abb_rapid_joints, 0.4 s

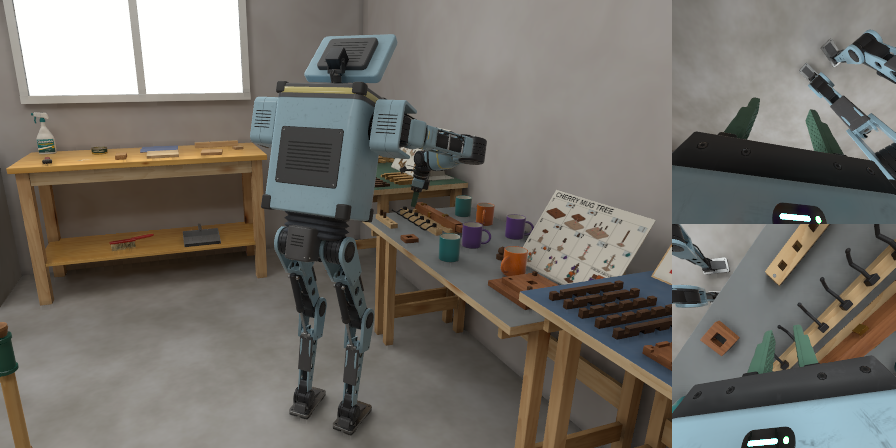R joints 87 45 -92 101 77 -67 -43, 468 -185 128, 4 19 -98, 98 17 8, 27. L joints 90 46 -106 140 60 -82 38, 257 170 147, 0 0 -100, -86 -51 0, 66. Torso joints 476. Base. Camera -1642 -868 706, 85 43 -29, 45 -89 0
T_ROB_R: MoveAbsJ [87.2,44.6,-91.8,100.9,76.9,-66.7,-43.1], vmax, fine, tool0;
T_ROB_R: g_MoveTo 27.0;
T_ROB_L: MoveAbsJ [89.8,46.3,-106.1,140.3,60.4,-81.8,38.4], vmax, fine, tool0;
T_ROB_L: g_MoveTo 65.8;
Set_torso [475.7];
Set_base [0.0,0.0,0.0];

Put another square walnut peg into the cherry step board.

T_ROB_R: MoveAbsJ [90.4,22.2,-95.1,81.9,78.3,-72.6,-60.8], vmax, fine, tool0;
T_ROB_L: MoveAbsJ [89.8,46.3,-106.1,140.4,60.4,-81.7,38.4], vmax, fine, tool0;
Set_base [0.1,0.1,0.0];
